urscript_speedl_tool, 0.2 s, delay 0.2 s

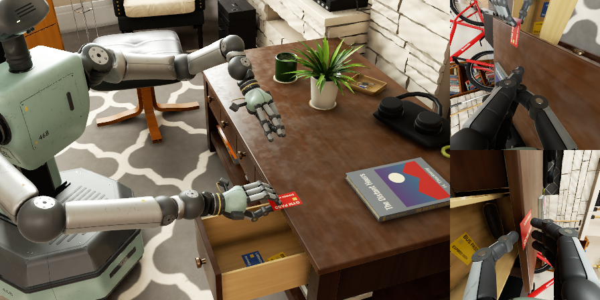R 99 869 949, 92 26 28, 25 -97 8, 21, tips 0 -20 145, 23 18 147, 0 19 146, -23 19 146. L 120 785 1167, 40 61 -68, -31 79 52, 0, tips 0 -24 136, 23 -10 156, 0 -32 156, -23 -9 156. Camera 1055, -2 59 81, 100 3 0

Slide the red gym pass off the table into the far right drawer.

speedl(in_tool([0.002, 0.001, 0.000, -0.02, 0.00, -0.01]), a=5) # right
rq_move(212) # right
set_thumb([0.000, 0.000, 0.000]) # right
set_index([0.000, 0.000, 0.000]) # right
set_middle([0.000, 0.000, 0.000]) # right
set_ring([0.000, 0.000, 0.000]) # right
speedl(in_tool([0.000, 0.000, 0.000, 0.00, 0.00, 0.00]), a=5) # left
rq_move(255) # left
set_thumb([0.000, 0.000, 0.000]) # left
set_index([0.000, 0.005, -0.002]) # left
set_middle([0.000, 0.000, 0.000]) # left
set_ring([0.000, 0.000, 0.000]) # left
